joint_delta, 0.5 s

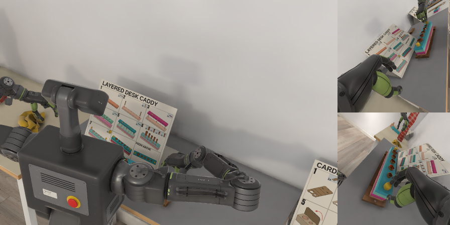R joints 99 79 -117 123 118 -35 -50, 361 -207 114, 5 17 -98, 30 94 18, 29, tips 15 25 124, 24 69 126, 7 69 125, -10 40 66, -22 39 60. L joints 26 79 -24 85 134 -69 -70, 441 401 178, 13 -32 -94, -47 81 -34, 51, tips 15 -14 124, 23 -80 126, 7 -80 125, -10 -40 66, -21 -39 59. Torso joints 461. Base. Camera -853 -616 1300, 78 28 -57, 36 -93 4

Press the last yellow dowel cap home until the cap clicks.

R510506508507495486514499t500500500i500500500m500500500r500500500l501500500 L499500500500501501500499t500500500i500500500m500500500r500500500l500500500 B500500500
